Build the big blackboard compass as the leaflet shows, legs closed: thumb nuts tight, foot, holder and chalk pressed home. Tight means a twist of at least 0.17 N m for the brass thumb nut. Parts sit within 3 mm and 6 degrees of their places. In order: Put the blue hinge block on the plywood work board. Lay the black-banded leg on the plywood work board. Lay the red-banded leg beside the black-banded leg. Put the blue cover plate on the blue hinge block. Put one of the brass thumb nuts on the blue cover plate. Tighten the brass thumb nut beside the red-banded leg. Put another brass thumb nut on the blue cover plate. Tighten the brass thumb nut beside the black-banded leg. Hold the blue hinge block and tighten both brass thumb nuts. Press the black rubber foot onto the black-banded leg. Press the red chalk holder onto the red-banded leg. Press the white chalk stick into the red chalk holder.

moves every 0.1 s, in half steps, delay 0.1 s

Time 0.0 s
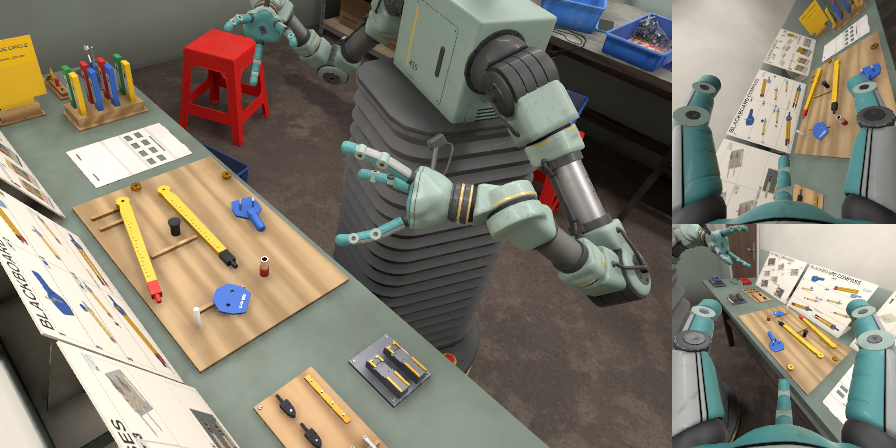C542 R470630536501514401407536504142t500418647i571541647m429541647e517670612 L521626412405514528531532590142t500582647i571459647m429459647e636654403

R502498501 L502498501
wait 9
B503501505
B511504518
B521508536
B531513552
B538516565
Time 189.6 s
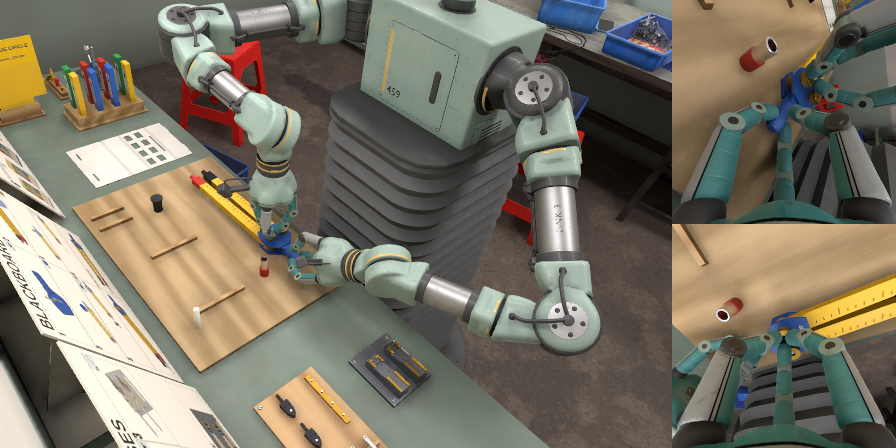C542 R486682445500600500525500597006t500488646i510505646m491506646e440607495 L501690436435550558464413534015t500515647i514492647m487493647e602650373

R500510504500644500500
R500510504500644500500
R501510503500644500500i502506502m497500502
R501510503500646500500
R500510504500646500500
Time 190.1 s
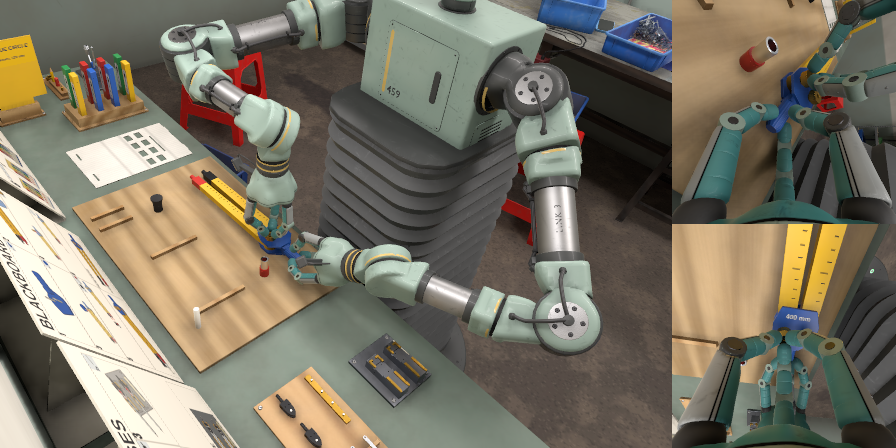C542 R486682445500600499596500529006t500488646i509505646m491506646e440618498 L501690436435550558464413534015t500515647i514492647m487493647e602650373

R501510506501644498500m496500502
R501510506501644498500
R502510504501644498500
R501510503502638501500m496500502
R501510503502600501500
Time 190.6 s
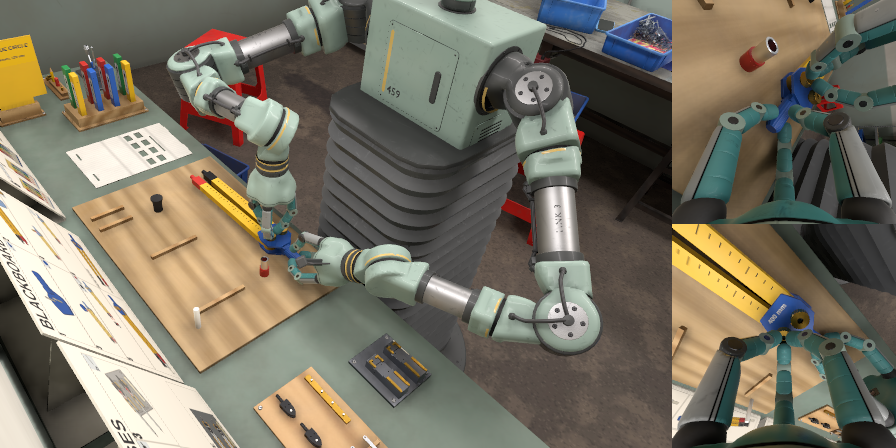C542 R486682445500600499567499426006t500488646i509506646m491505646e443631500 L501690436435550558464413534015t500515647i514492647m487493647e602650373

hold
R500510504i503505502
Ri503505503m495501502
Ri504505503
hold
R501506503
R501496503i505504503
R502492501500498500500
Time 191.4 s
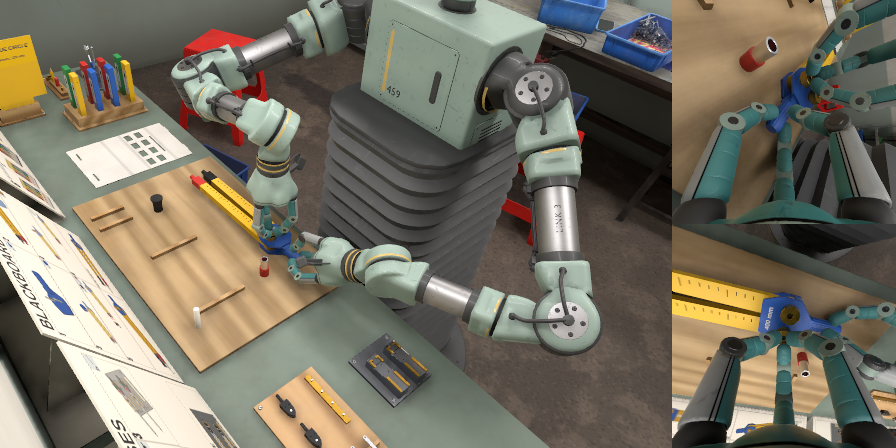C542 R486682445500600499548500412006t500488646i509506646m490505646e444633500 L501690436435550558464413534015t500515647i514492647m487493647e602650373

R502492501500492500500
R502494501500468500500i501500500m500501500
R501496503500432500500i498497498m503500499
R499496502500396500500i497496498
R499498502500372500500m503499499
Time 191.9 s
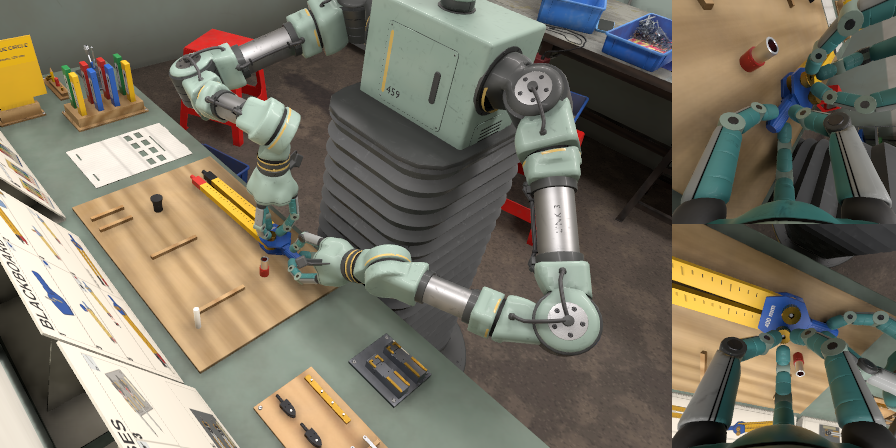C542 R487681445500600500561500421011t500488646i512509648m487506648e444631500 L501690436435550558464413534015t500515647i514492647m487493647e602650373

R499498502500362500500
R501498503500358500500
R502496501500356500500
R502496501500356500500
R502498501500356500500
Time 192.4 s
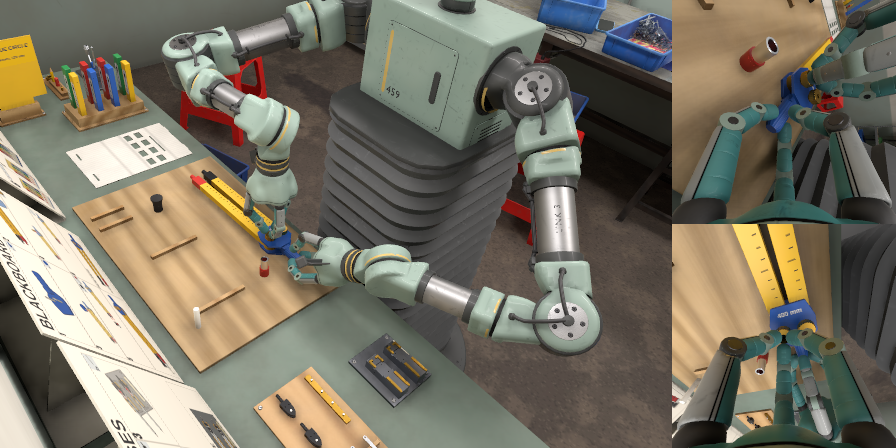C542 R486681445500600500600500505007t500488646i510506647m490506647e441621498 L501690436435550558464413534015t500515647i514492647m487493647e602650373

R501498503500356500500
R501498503500356500500
R499498502500356500500
R500498500500356500500
R500498500500356500500
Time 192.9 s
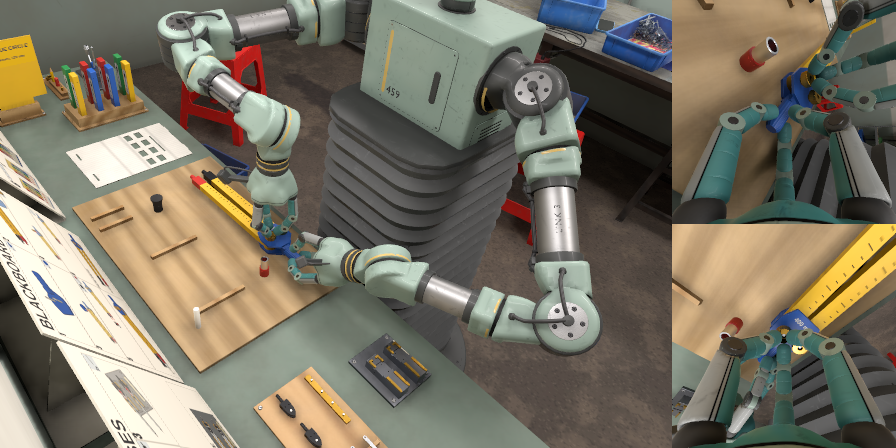C542 R487681445500600500546500589007t500488646i510506647m490506647e440610496 L501690436435550558464413534015t500515647i514492647m487493647e602650373

R502498501500356500500
R501498503500356500500
R501498503500356500500
R501496503500356500500
R501496503500356500500
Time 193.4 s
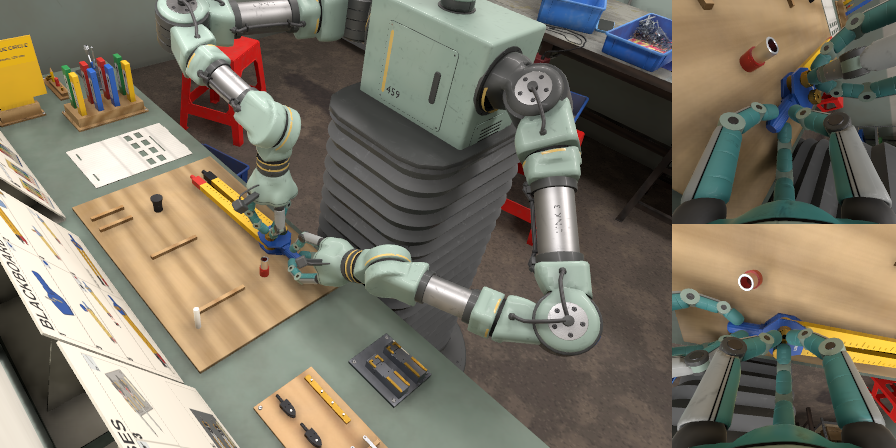C542 R487681445500600500447500585007t500488646i510506647m490506647e441600493 L501690436435550558464413534015t500515647i514492647m487493647e602650373

R501496503500356500500
R502498501500356500500
R500498500500356500500
R501504503500382500500
R500512504500426500500
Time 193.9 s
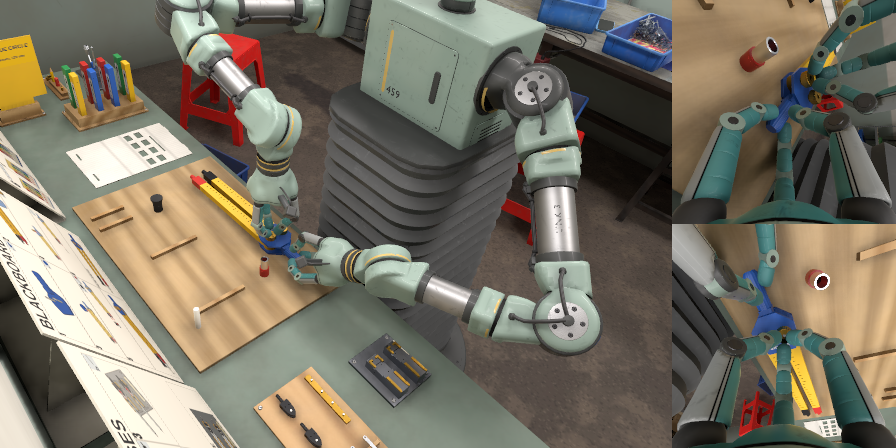C542 R487681445500600500400500498007t500488646i510506647m490506647e443591490 L501690436435550558464413534015t500515647i514492647m487493647e602650373

R501516506500472500500
R500512504500502500500
R500510504501532498500m500501500
R500510504501566498500
R500510504501598498500
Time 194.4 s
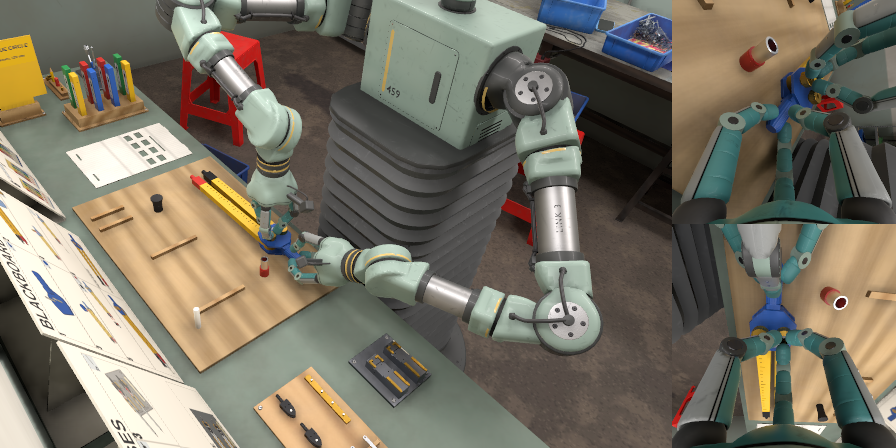C542 R486682445499600499403499474006t500488646i510505646m490505646e443590490 L501690436435550558464413534015t500515647i514492647m487493647e602650373

R501510506501620498500m500502501
R501510506501630498500i500502501
R501510506500636500500
R501510506500638500500i500502501
R501510506500638500500
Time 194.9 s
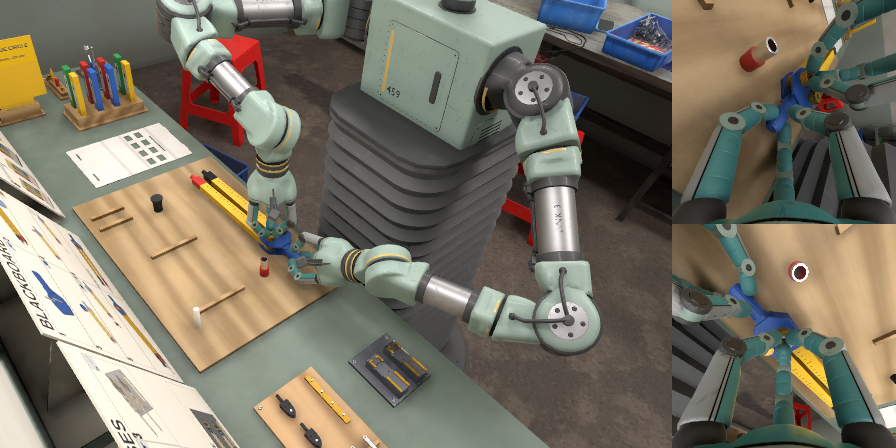C542 R486682445500600500417500555006t500488646i510505646m490505646e441598493 L501690436435550558464413534015t500515647i514492647m487493647e602650373

R501510503499638497500i500503501
R500510504501638498500i499503501
R500510504501638498500m499502502
R501510506500638500500
R502510504500638500500
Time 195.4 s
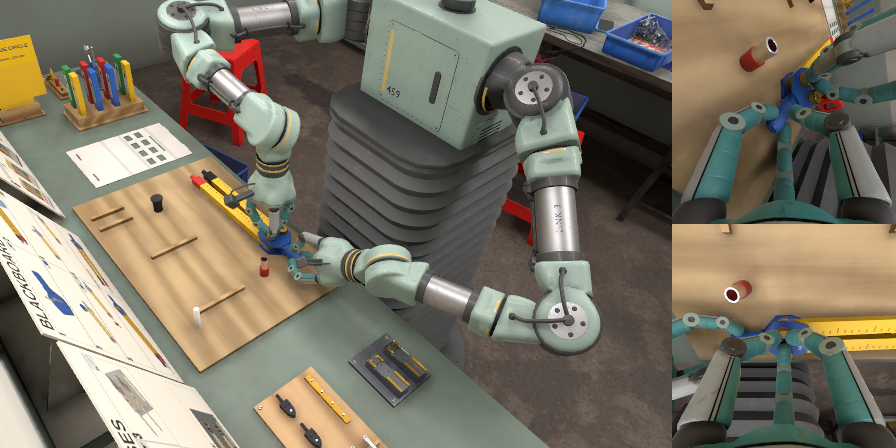C542 R486682445500600500489500599006t500488646i510505646m490506646e440606495 L501690436435550558464413534015t500515647i514492647m487493647e602650373

R501510506500638500500i499504501
R500510504500638500500
R500510504500638500500m498501502
R501510503500638500500i499505502m497500502
R501510503500640500500m496499502
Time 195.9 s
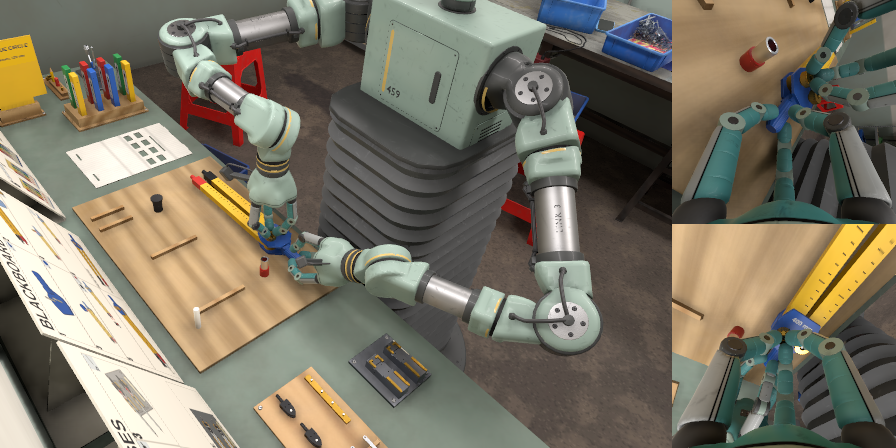C542 R486682445500600500575500566006t500488646i509505646m493508646e440616497 L501690436435550558464413534015t500515647i514492647m487493647e602650373

R501510503500640500500i501504502m494499502
R499510502500640500500
R499510502500638500500i502505502
R499510502500638500500i503506502m493497502
R499510502500638500500m492497502
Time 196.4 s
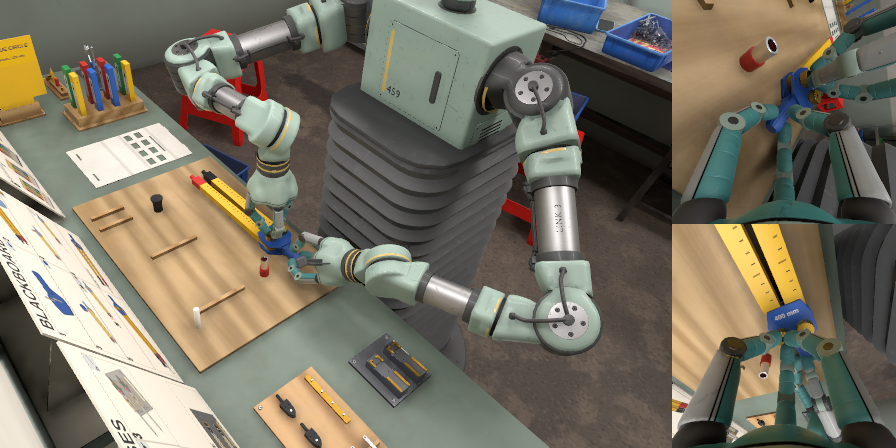C542 R487682446500600500594500466005t500488646i508504646m493509646e442628500 L501690436435550558464413534015t500515647i514492647m487493647e602650373

R499510502500638500500i503507503m492496503
R499510502500616500500i503508503m491496503
R499510502500574500500m491496503
R498510503502536501500i503508503
Ri504508503m490495503
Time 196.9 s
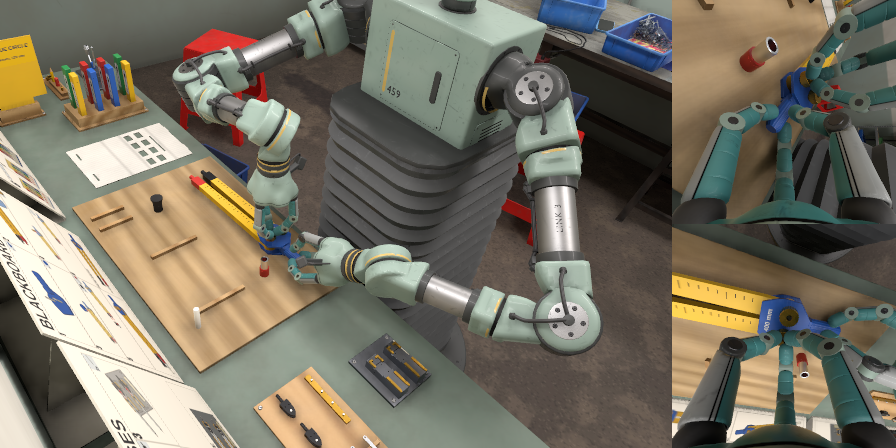C542 R487682445500600499543499410005t500488646i509504646m493507646e445635500 L501690436435550558464413534015t500515647i514492647m487493647e602650373

Ri504509503m489495503
hold
Rt500496500i508508502m484497503 Li460502473
R497504505t500489500i508501499m477501503
R497500505500502500500t500487500i506499498m475502503
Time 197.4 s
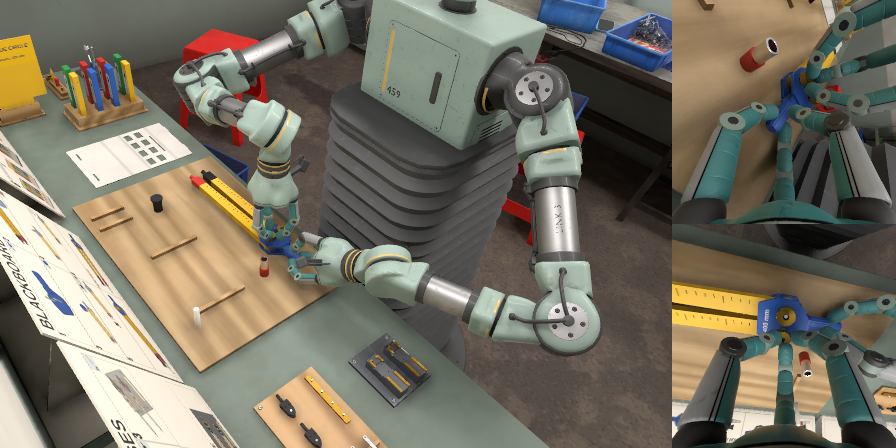C542 R487682445500600499541500409010t500488646i513513648m493506645e445636500 L501690436435550558464413534015t500515647i514492647m487493647e602650373

R495492504500494500500i503498498m475503504
R498486503500480500500t500498501m492505502
R501482503500456500500t500502500i501499500m507504499
R501486503500432500500m512502498
R501492503500412500500
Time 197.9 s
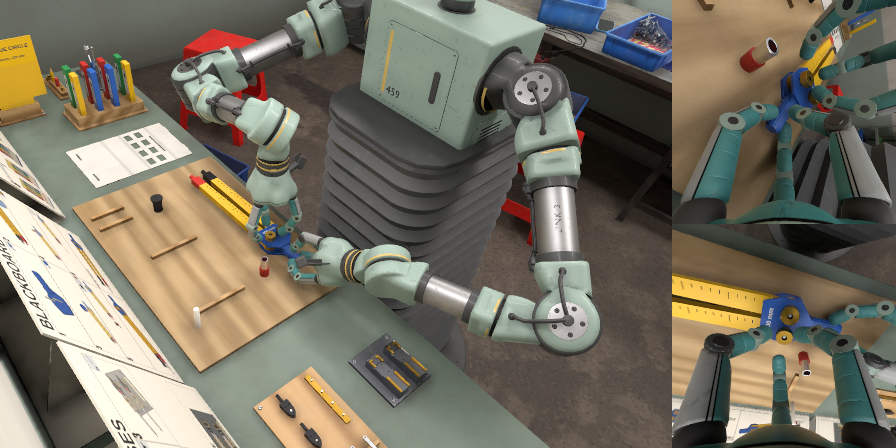C542 R486681445500600500554500416032t500477647i518511646m474511648e444632500 L501689436435550558464413534015t500515647i514492647m487493647e602650373

R500496500500400500500t500501500m505500499 Li460503473
R502498501500396500500
R500498500500394500500
R501498503500394500500
R501498503500392500500
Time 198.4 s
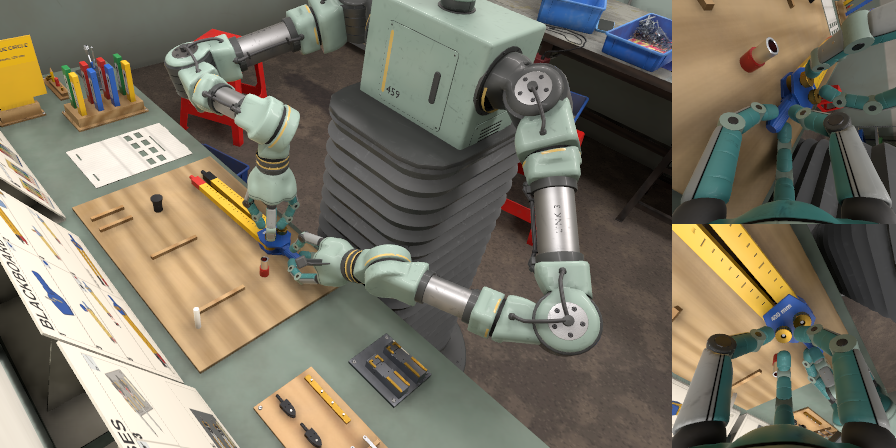C542 R486680445500600500594500465027t500479646i519511646m481511646e442626499 L501690436435550558464413534015t500515647i514492647m487493647e602650373

R502498501500394500500
R500498500500394500500
R500498500500394500500
R500498500500394500500
R502496501500396500500
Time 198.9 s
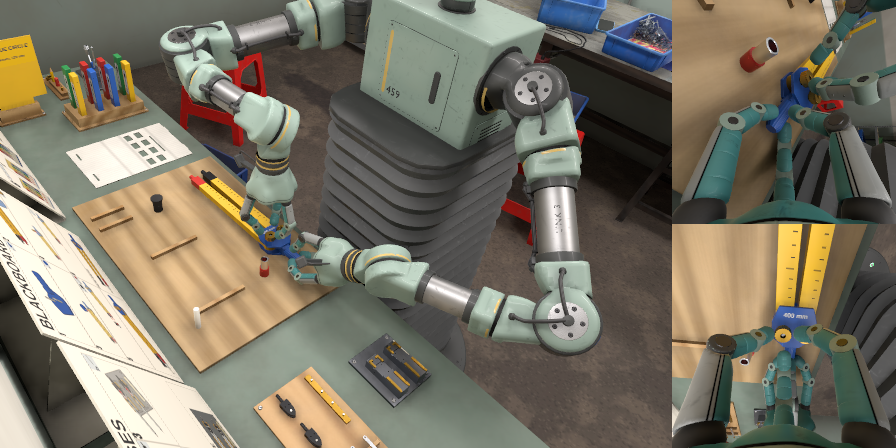C542 R486680445500600500592500540027t500479646i519511646m481511646e440618498 L501690436435550558464413534015t500515647i514492647m487493647e602650373

R502498501500402500500
R501498503500420500500
R501498503500442500500
R501498503500468500500
hold
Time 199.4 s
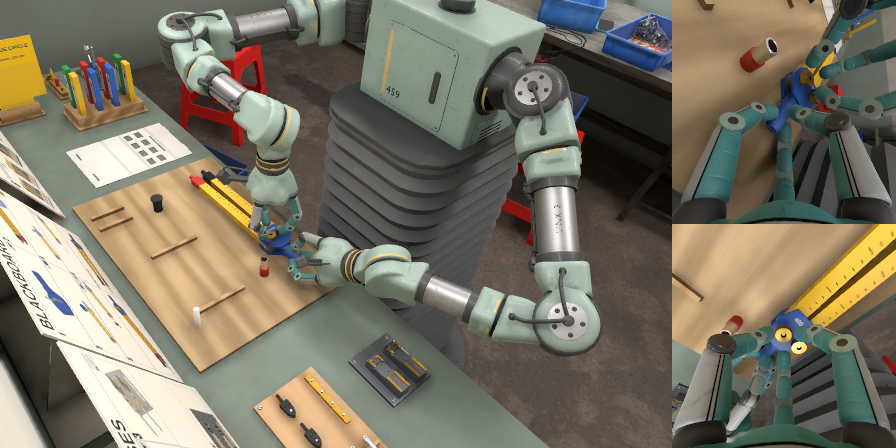C542 R486680445500600500549500587027t500479646i519511646m481511646e440611496 L501690436435550558464413534015t500515647i514492647m487493647e602650373

hold
hold
hold
R499502502
R499508502
R499516502
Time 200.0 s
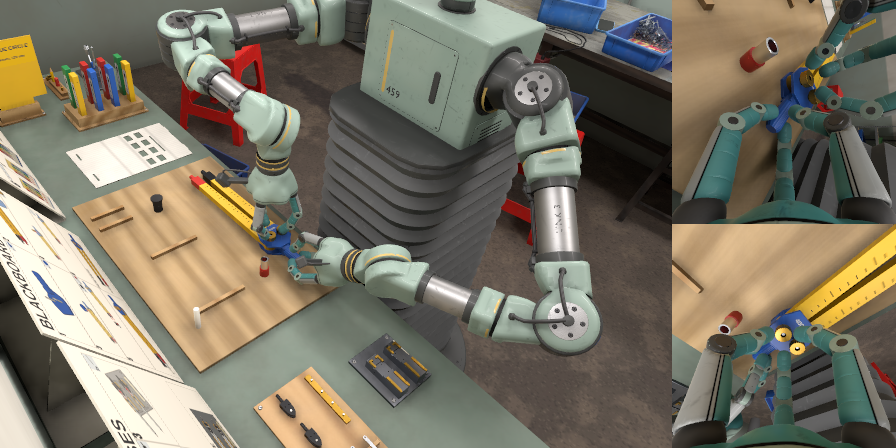C542 R486681445500600500544500590027t500479646i519511646m481511646e440610496 L501690436435550558464413534015t500515647i514492647m487493647e602650373

R499520502500498500500
R500518500
R500514500
R502508501
hold
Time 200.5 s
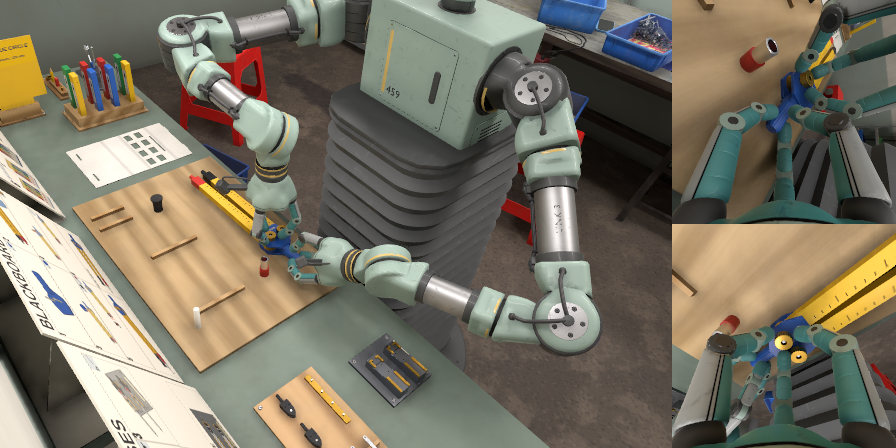C542 R486684445500600500543500590027t500479646i519511646m481511646e440613496 L501690436435550558464413534015t500515647i514492647m487493647e602650373

hold
hold
Rt500504500i496498500m503498500
Rm504498500
Rt500505500i496498500m504498500
Rt500505500i496498500m504498500
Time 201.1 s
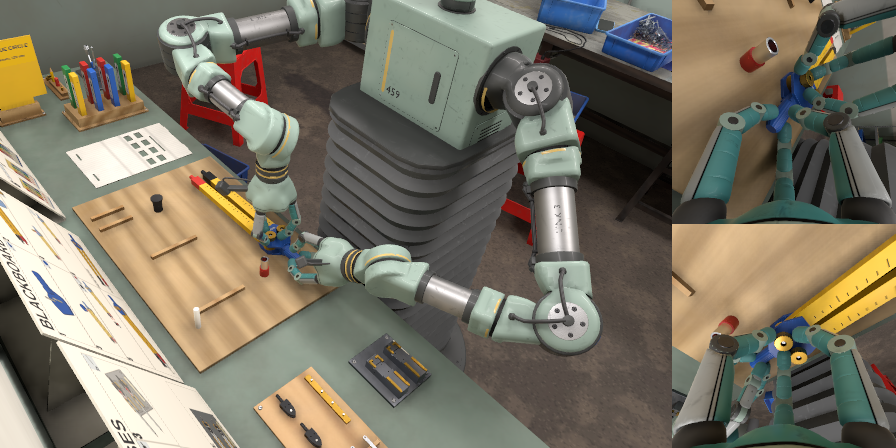C542 R486685445500600500543500590022t500481646i516509647m483510646e440613496 L501690436435550558464413534015t500515647i514492647m487493647e602650373

Rt500499500i496498500m504497500
Rt500501499i498499499m501499499
Rt500510495i488493493m512493493
Rt500520490i479488485m521488486
R499498502500502500500t500524486i473484479m527484480
R499498502499514502500t500523487i473484480
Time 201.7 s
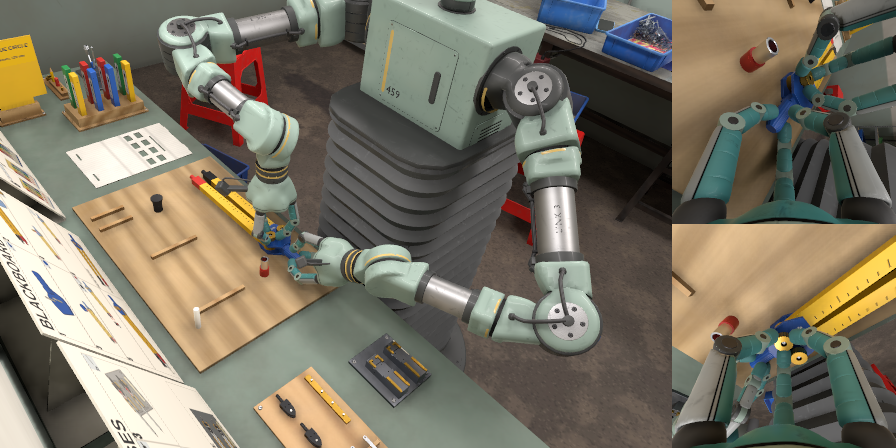C542 R486685445500600500543500590015t500485646i513508646m486507646e440613496 L501690436435550558464413534015t500515647i514492647m487493647e602650373

R499498502499526502500m527486481
R501496503500532500500
R501496503500528500500
R499496502500524500500
R499498502500520500500
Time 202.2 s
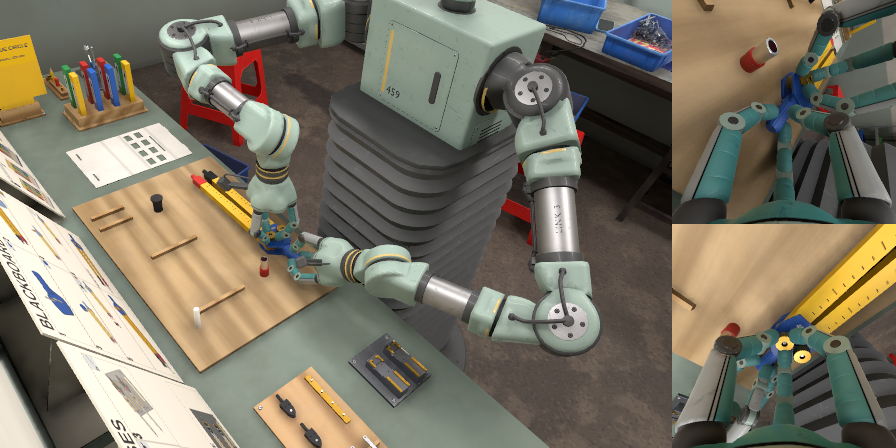C542 R486685445500600500558500581014t500485646i514507646m487509645e440615497 L501690436435550558464413534015t500515647i514492647m487493647e602650373

R501496503500520500500
R501496503500520500500i472486480m524483482
R501496503500520500500
R501498503498520499500t500519489i474489483m521483484
R501496503498520499500t500515493i478492488m516486489
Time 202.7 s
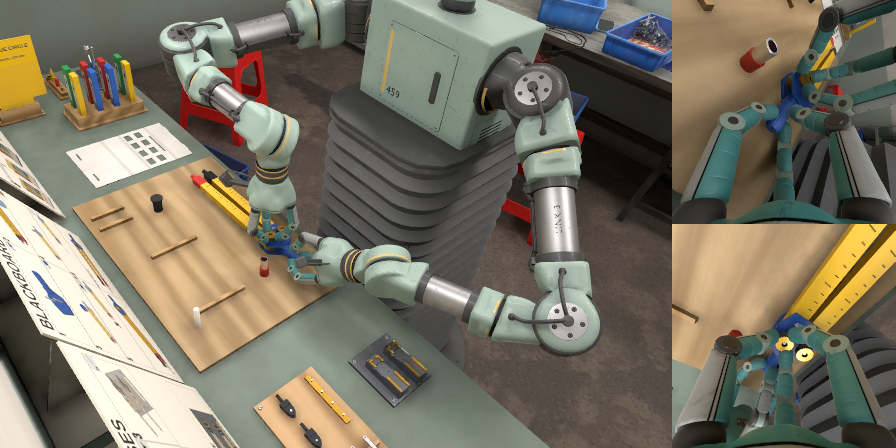C542 R486685445500600500569500572014t500485646i514505646m488510645e441617497 L501690436435550558464413534015t500515647i514492647m487493647e602650373

R501496503500520500500i478493488m516485489
R501496503500520500500t500516492i477493487m517484488
R502498501500520500500m517483487
R502498501500520500500t500518489i474492484m520481484
R502498501500520500500t500520488i472491482m522480482
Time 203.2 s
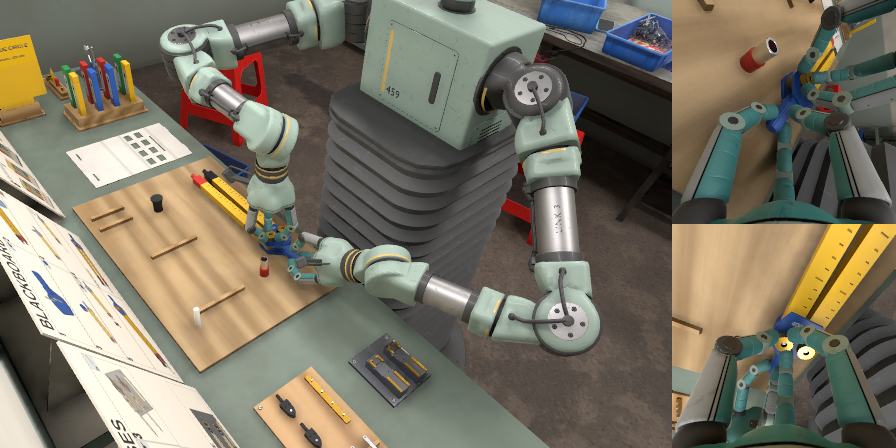C542 R486685445500600500578500563014t500485646i514505646m488510646e440618498 L501690436435550558464413534015t500515647i514492647m487493646e602650373

R500498500500520500500t500521487i471491480m523479480
R502496501500520500500t500521488m523478480
R502496501500520500500i470492480
R502496501499520502500
R502496501499520502500
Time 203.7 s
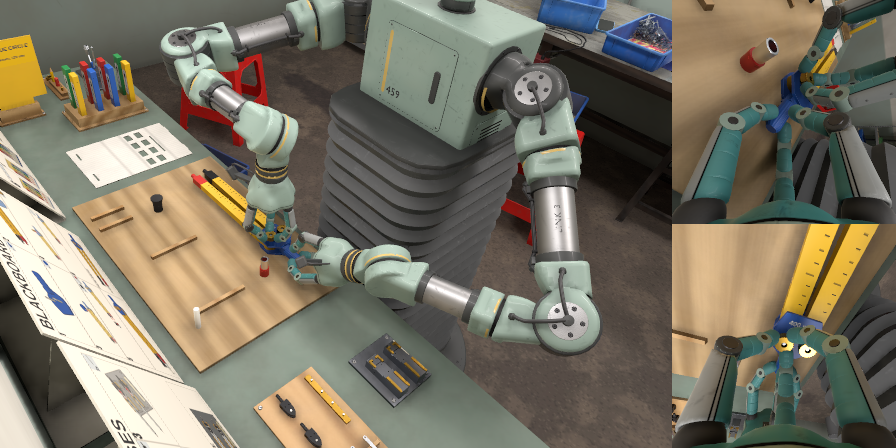C542 R486685445500600500586500551013t500486645i514504645m488510646e441619498 L501690436435550558464413534015t500515647i514492647m487493646e602650373

R502496501500520500500i470493481m522477480
R502496501500520500500
R500498500500518500500
R500498500500514500500i469494481m522476480
hold
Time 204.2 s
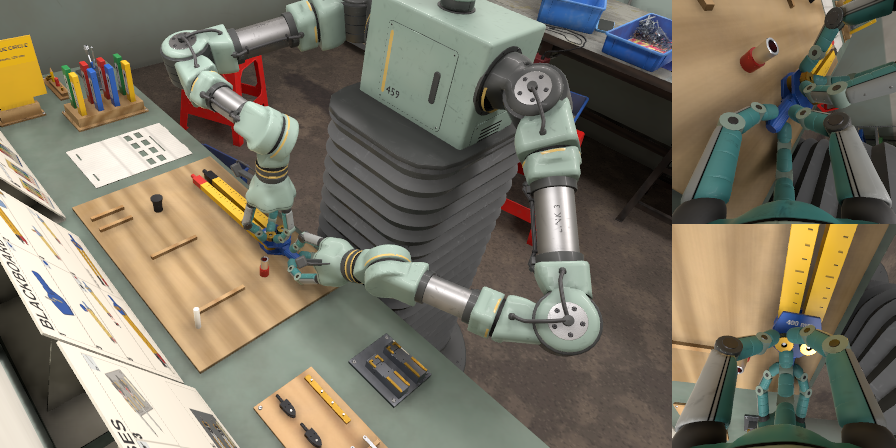C542 R486685445500600500592500538013t500486645i514505645m488510646e441621498 L501690436435550558464413534015t500515647i514492647m487493646e602650373

R502496501t501520488i469495481m521475480
hold
hold
hold
hold
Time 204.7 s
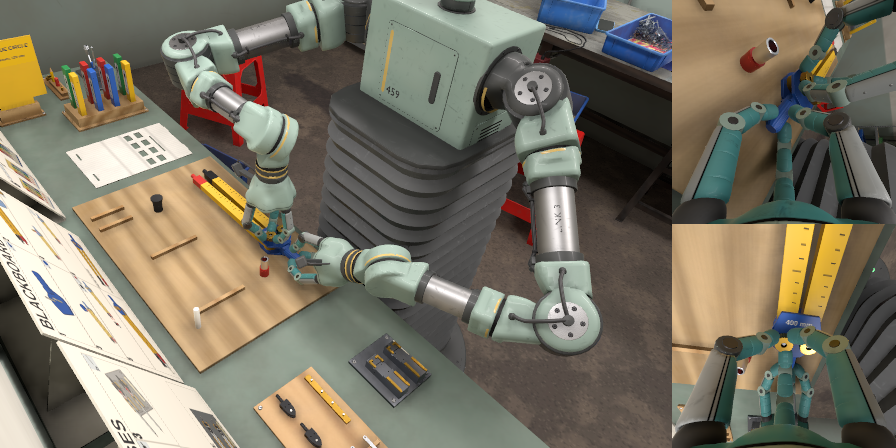C542 R486685445500600500593500537013t500486645i513505645m487510646e441621498 L501690436435550558464413534015t500515647i514492647m487493646e602650373

R500496500500494500500t500511495i485495492m513489492
R500496500500488500500t500501500i499500500m501500500
R500498500500482500500t500499500i501501500m499500500
R502498501500478500500t500497500i502502500m498500500
R502498501500472500500t500497499i502502499m497500499 Lm542498473
R502498501500462500500
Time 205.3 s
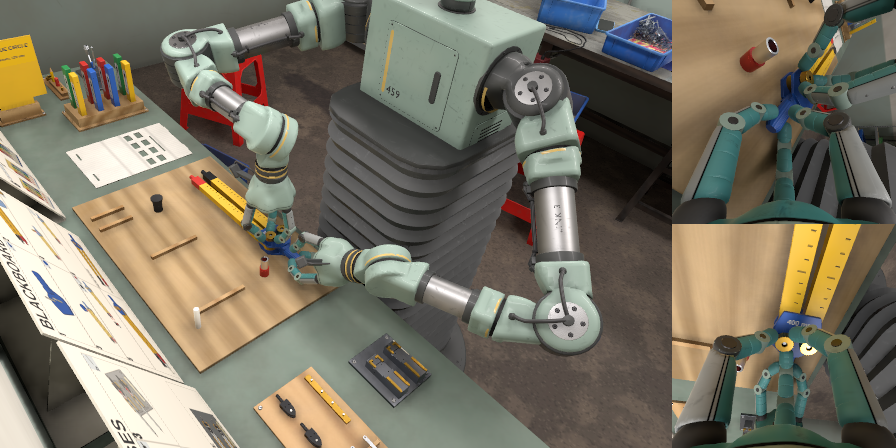C542 R486685445500600500589500545019t500483646i516506646m486512646e441620498 L501690436435550558464413534015t500515647i514492647m487493646e602650373

R501498503500446500500
R501498503500432500500t500499500i501501500m499500500
R501498503500420500500t500498501i501502501m498499501
R502498501500418500500i501502501
R501498503500440500500t500498501i501502501
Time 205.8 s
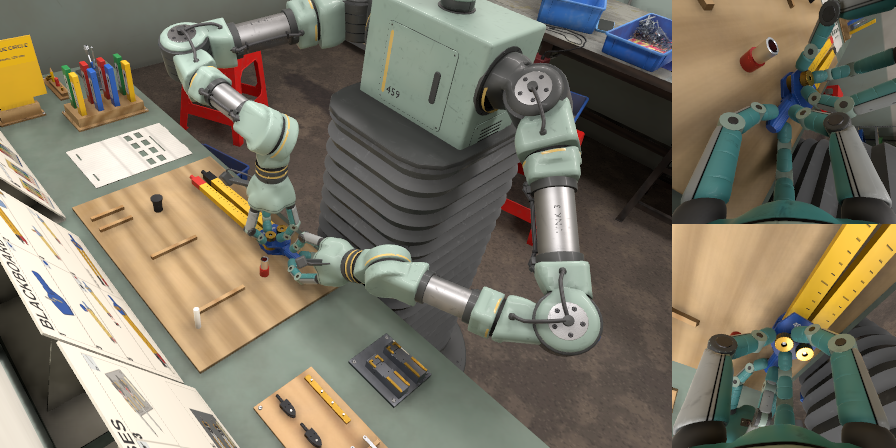C542 R486685445500600500561500579024t500480646i518509646m482511646e440615497 L501690436435550558464413534015t500515647i514492647m487493647e602650373

R501498503500466500500
hold
hold
hold
Rt500504500i496498500m503498500
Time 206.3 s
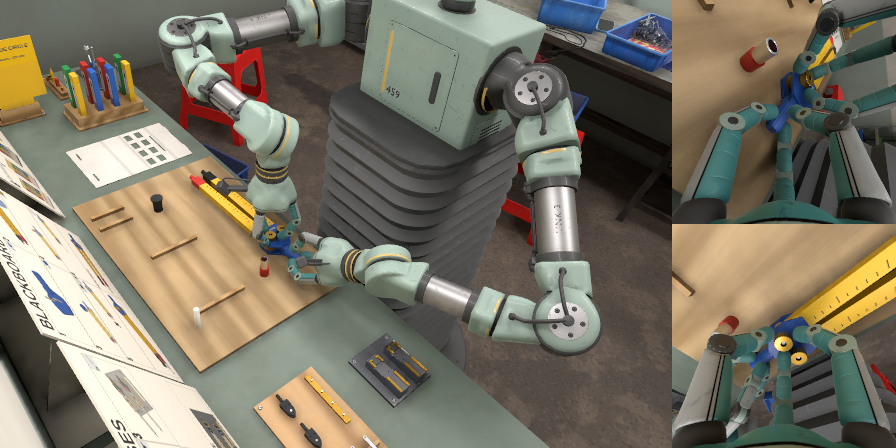C542 R486685445500600500543500590026t500479647i518510646m482511647e440613496 L501690436435550558464413534015t500515647i514492647m487493647e602650373

Rt500505500m504498500
Rt500505500i496498500m504497500
Rt500505500i496498500m504497500
Rt500501499i498499499m501499499
Rt500509495i488493493m512493493
Rt500518490i478487485m522487485
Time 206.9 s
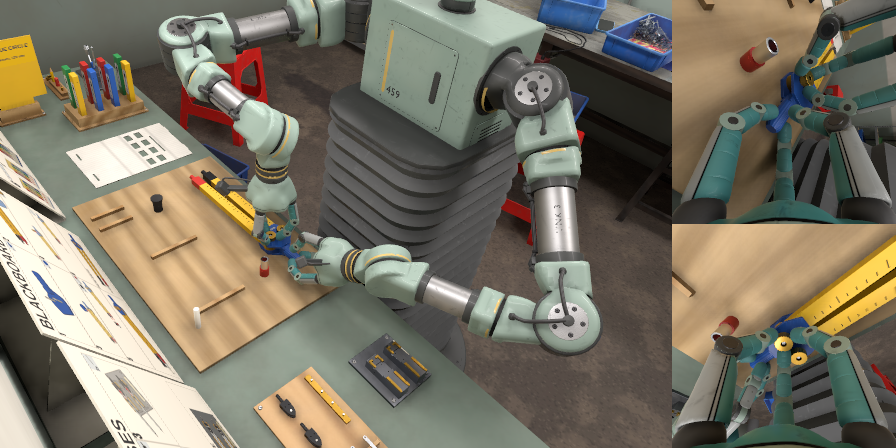C542 R486685445500600500543500590018t500483647i515508647m485509647e440613496 L501690436435550558464413534015t500515647i514492647m487493647e602650373

Rt500523487i472484480m528484480
R502496501498502499500
R502496501498514499500i474486481
R502496501500526500500i474487481
R502496501500530500500
R502496501499528502500
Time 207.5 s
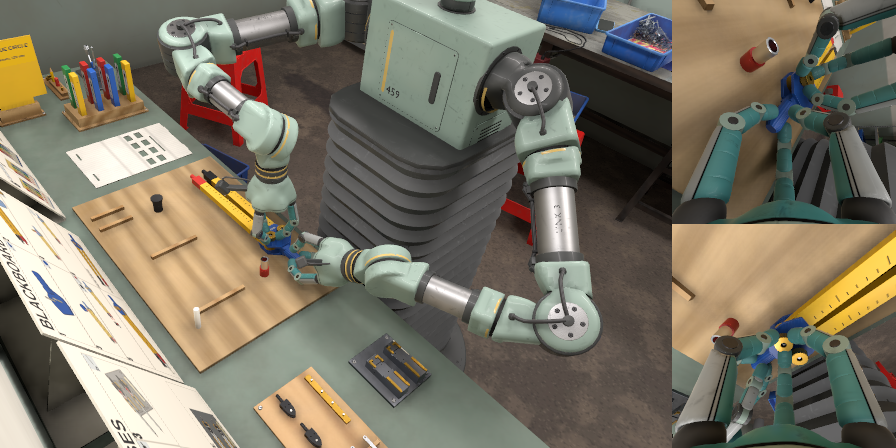C542 R486685445500600500548500588014t500485646i514505645m487509646e440614497 L501690436435550558464413534015t500515647i514492647m487493647e602650373

R501496503499522502500i472490482m525482481
R501496503500520500500
R499496502500520500500i471491481m523480481
R499496502500520500500
R499496502500520500500
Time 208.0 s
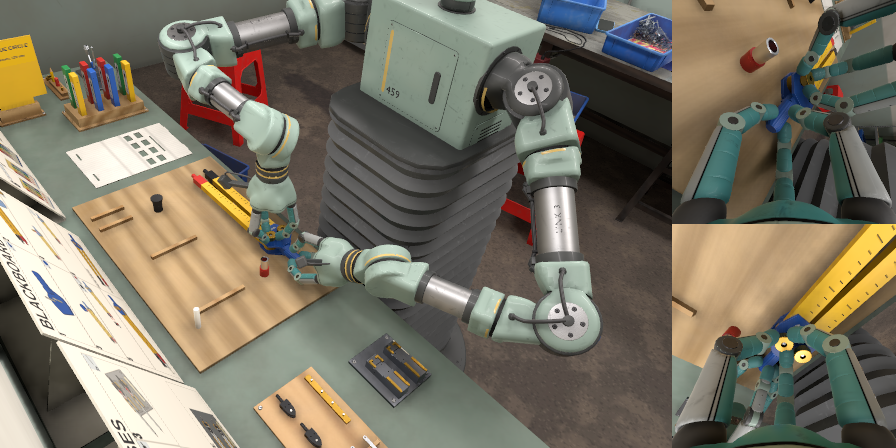C542 R486685445500600500564500577014t500485646i515504646m488510646e440616497 L501690436435550558464413534015t500515647i514492647m487493646e602650373

R500496500500520500500i470492481m523479481
R500496500500522500500
R500496500500520500500m522478481
R501496503500514500500
hold
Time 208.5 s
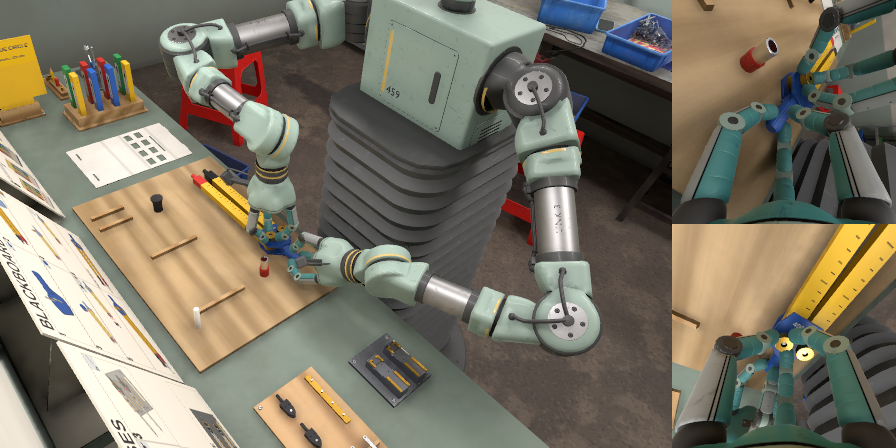C542 R486685445500600500573500568014t500485646i513507646m488510646e441617497 L501689436435550558464413534015t500515647i514492647m487493646e602650373

hold
R500496500m521477481
hold
hold
hold
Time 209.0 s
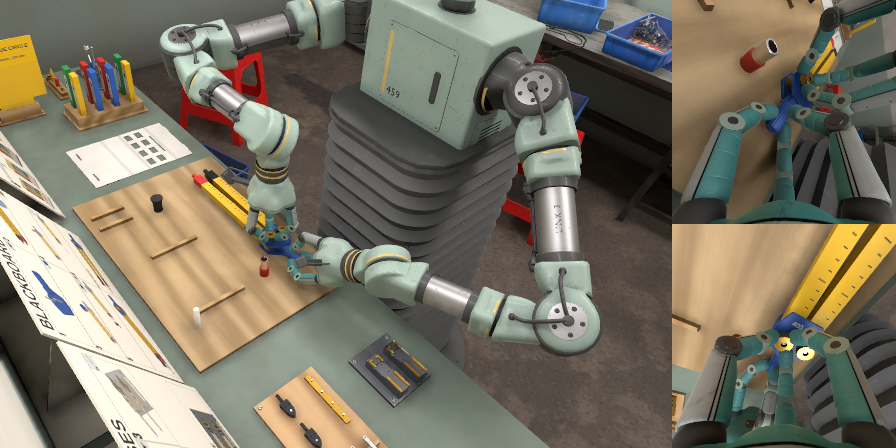C542 R486685445500600500575500567014t500485646i513508646m488510646e441617497 L501689436435550558464413534015t500515647i514492647m487493646e602650373

Rt500511495i485493492m512489492
Rt500499500i500499500m501500500
Rt500498500i501501500m499501500
Rt500497500i501501500m497501500
R501498503t500497499i502502499m497500499
Rt500498500
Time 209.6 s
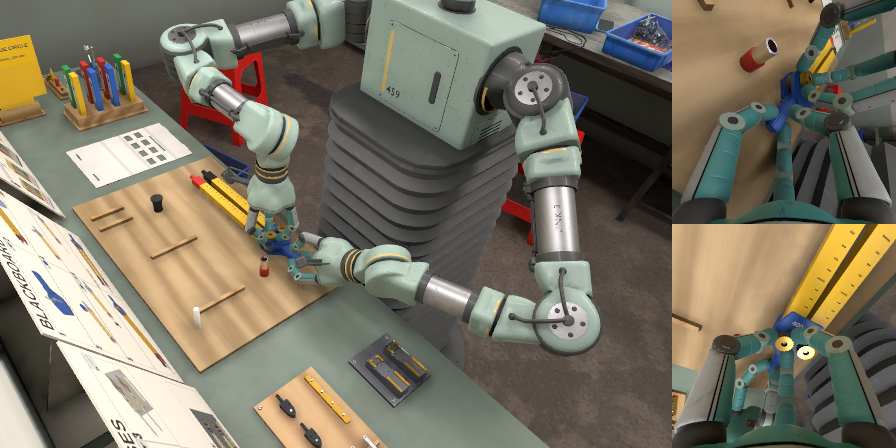C542 R486685445500600500575500566019t500483646i515509647m487512646e441617497 L501689436435550558464413534015t500515647i514492647m487493647e602650373

Rt500499500
hold
R501494503t500499501i501500501m499500501
R501486503i501500501m498499501
R501476503t500499500i501500501m498499501
R502472501t500499500i501500500m498499500
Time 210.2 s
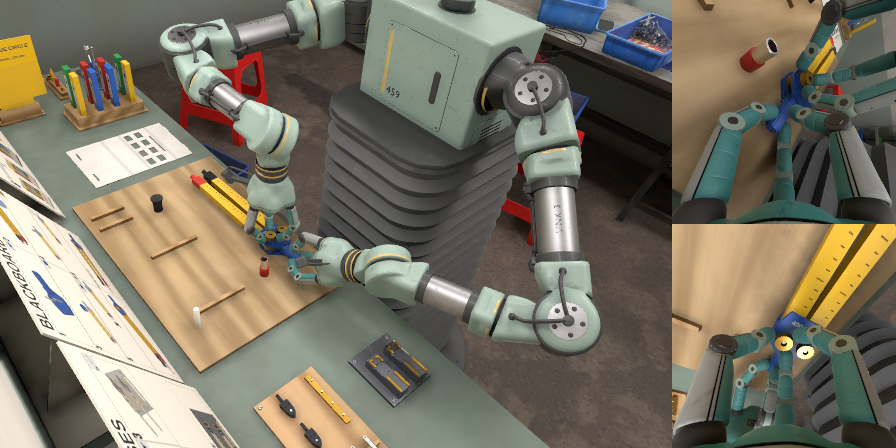C542 R486684445500600500575500566025t500480647i518511646m483511646e440616497 L501689436435550558464413534015t500515647i514492647m487493647e602650373

R502474501
Rm499500500
hold
hold
hold
